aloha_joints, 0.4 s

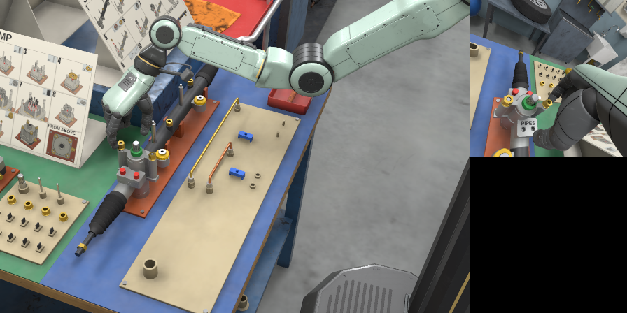R joints -10 43 65 25 -80 -43, 766 228 1065, 0 0 -100, 57 82 0, 39, tips 19 18 149, 20 100 150, 7 52 89, -14 48 79. Torso joints 786. Camera 277 1248 2034, 16 -72 -68, -96 -26 5
[-0.181, 0.749, 1.126, 0.443, -1.401, -0.751, 0.34, 0.019, 0.018, 0.149, 0.020, 0.100, 0.150, 0.007, 0.052, 0.089, -0.014, 0.048, 0.079, 0.786]

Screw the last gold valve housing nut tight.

[-0.160, 0.700, 1.223, 0.447, -1.454, -0.748, 0.31, 0.019, 0.018, 0.149, 0.019, 0.091, 0.150, 0.007, 0.052, 0.089, -0.014, 0.048, 0.079, 0.786]
